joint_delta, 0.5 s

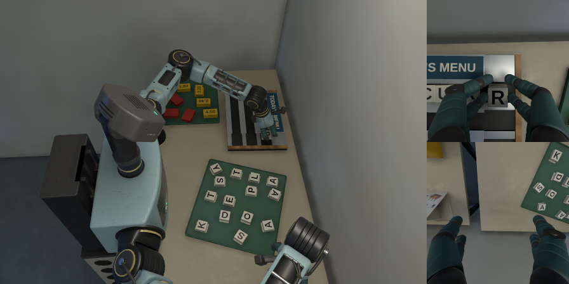R joints 120 60 -96 106 111 -106 -42, 427 -262 302, 0 0 -100, 0 100 0, 112, tips 19 -66 131, 19 66 131, -19 66 131, -19 -66 131. L joints 85 73 -98 100 75 -57 119, 537 369 62, 37 -3 -93, -6 -100 0, 18, tips 19 18 129, 19 -15 129, -19 -23 131, -19 24 131. Torso joints 684. Base. Camera 225 -491 1162, 5 60 -80, 100 -8 0

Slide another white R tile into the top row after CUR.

Rt500500500i500500500m500500500r500500500 L483491494487491521503499t500500500i500500500m500509497r500491497 B500500500
